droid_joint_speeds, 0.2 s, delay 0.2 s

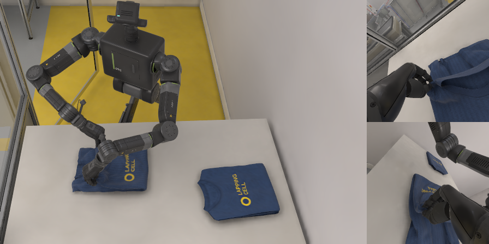R joints 69 31 -78 100 99 -55 -40, 395 27 893, -3 17 -99, -15 97 17, 0, tips 14 35 124, 21 50 125, 3 48 126, -13 47 122, -28 49 109. L joints 64 22 -48 70 62 -80 -18, 589 119 894, -11 13 -99, -62 77 17, 0, tips 15 -48 122, 25 -57 125, 3 -54 124, -13 -51 122, -27 -53 109. Torso joints 289. Base. Camera 1373 773 2465, -62 -21 -76, -40 91 8

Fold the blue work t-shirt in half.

[-0.02, 0.04, 0.02, -0.02, 0.03, -0.02, -0.07, 1.00, 0.000, 0.000, 0.000, 0.000, 0.000, 0.000, 0.000, 0.000, 0.000, 0.000, 0.000, 0.000, 0.000, 0.000, 0.000, 0.02, -0.06, -0.01, -0.07, -0.02, 0.02, 0.00, 1.00, 0.000, 0.000, 0.000, 0.000, 0.000, 0.000, 0.000, 0.000, 0.000, 0.000, 0.000, 0.000, 0.000, 0.000, 0.000, 0.000, 0.000, 0.000, 0.00]
